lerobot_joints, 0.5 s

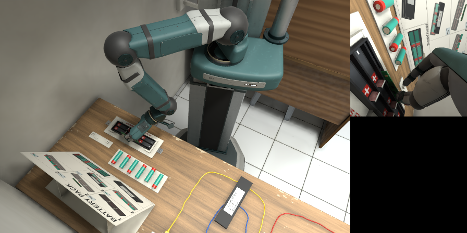R joints 57 81 125 -84 -46, 263 -339 848, -12 -61 -78, 92 -37 15, 5, tips 15 32 124, 16 62 125, 6 43 73. Torso joints 838. Base. Camera 756 -7 1832, -54 -14 -83, -22 98 -2
{"j1.pos": 57.2, "j2.pos": 80.9, "j3.pos": 125.5, "j4.pos": -83.9, "j5.pos": -45.9, "grip.pos": 6, "thumb_x.pos": 15.2, "thumb_y.pos": 31.9, "thumb_z.pos": 124.1, "index_x.pos": 15.7, "index_y.pos": 61.8, "index_z.pos": 125.4, "middle_x.pos": 6.5, "middle_y.pos": 42.8, "middle_z.pos": 72.9, "t1.pos": 838.3, "forward.pos": 0.0, "left.pos": 0.0, "turn_left.pos": 0.0}

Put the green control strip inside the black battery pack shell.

{"j1.pos": 57.0, "j2.pos": 81.8, "j3.pos": 125.4, "j4.pos": -86.9, "j5.pos": -46.3, "grip.pos": 6, "thumb_x.pos": 15.5, "thumb_y.pos": 31.2, "thumb_z.pos": 124.1, "index_x.pos": 15.8, "index_y.pos": 62.5, "index_z.pos": 125.5, "middle_x.pos": 6.5, "middle_y.pos": 43.4, "middle_z.pos": 74.3, "t1.pos": 838.2, "forward.pos": 0.0, "left.pos": 0.0, "turn_left.pos": 0.0}
